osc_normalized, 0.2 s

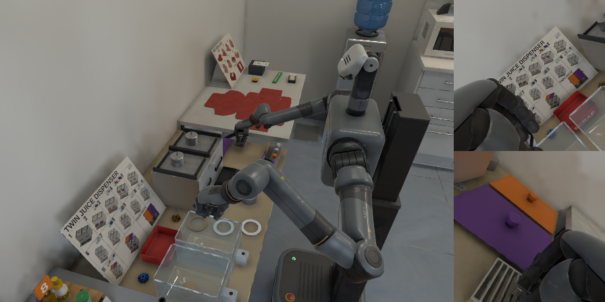R 536 -453 51, 6 0 -100, 100 -6 6, 1, tips 17 36 123, 24 54 125, 6 54 124, -13 40 62. L 451 429 376, 8 -1 -100, -98 18 -9, 17, tips 17 -30 123, 25 -64 124, 6 -63 125, -13 -40 66. Base. Camera 246 1094 1115, 19 -79 -59, -97 -24 1

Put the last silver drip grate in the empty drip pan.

[-0.001, -0.001, 0.062, 0.000, 0.000, 0.000, 1.00, 0.000, 0.000, 0.000, 0.000, 0.000, 0.000, 0.000, 0.000, 0.000, 0.000, 0.000, -0.008, 0.000, 0.000, 0.000, 0.000, 0.000, 0.000, 0.65, 0.000, 0.000, 0.000, 0.000, 0.000, 0.000, 0.000, 0.000, 0.000, 0.000, 0.000, 0.000, 0.000, 0.000, 0.000]
